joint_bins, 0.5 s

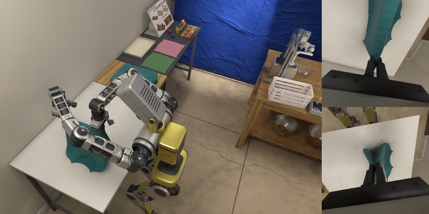R joints 130 -7 -94 80 -50 89 82, 315 119 297, 0 0 -100, -7 100 0, 7. L joints 116 14 -103 48 -67 102 -143, 558 135 297, 0 0 -100, -6 100 0, 8. Torso joints 357. Base. Camera -283 756 1385, 25 -64 -73, -91 -41 4

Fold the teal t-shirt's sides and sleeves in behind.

133 137 135 127 131 141 116 15 133 118 130 111 130 138 133 15 128 128 128 128
